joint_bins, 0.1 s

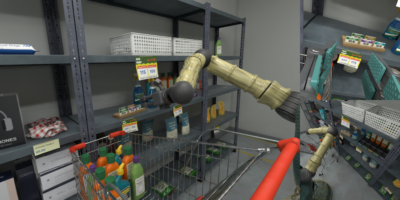R joints 127 35 59 113 -127 -115 118, 776 -270 537, 52 -81 -28, -84 -54 1, 53. Torso joints 522. Base. Camera 808 529 709, -5 -98 -21, -100 6 -4

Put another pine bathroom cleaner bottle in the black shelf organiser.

124 118 128 118 132 130 130 126 128 128 128 128
